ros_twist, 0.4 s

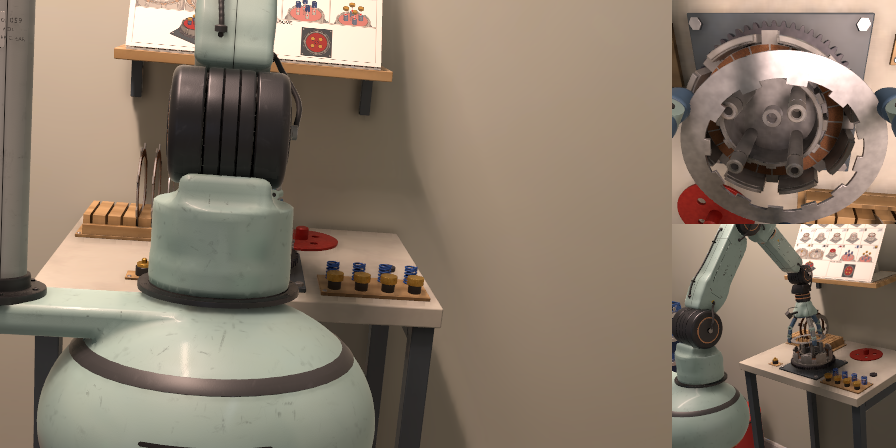R 475 -12 117, -2 -9 -100, 49 87 -9, 131, tips 0 -73 148, 64 37 148, -63 37 148. Base. Camera -930 -11 431, 97 -11 -24, -9 -99 9

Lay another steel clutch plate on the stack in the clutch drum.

twist: {linear: {x: 0.001, y: -0.034, z: -0.008}, angular: {x: 0.21, y: -0.07, z: -0.28}}
gripper: {position: 0.116}
thumb: {thumb_x: 0.000, thumb_y: 0.000, thumb_z: 0.000}
index: {index_x: 0.000, index_y: 0.000, index_z: 0.000}
middle: {middle_x: 0.000, middle_y: 0.000, middle_z: 0.000}
cmd_vel: {linear: {x: 0.000, y: 0.000}, angular: {z: 0.000}}
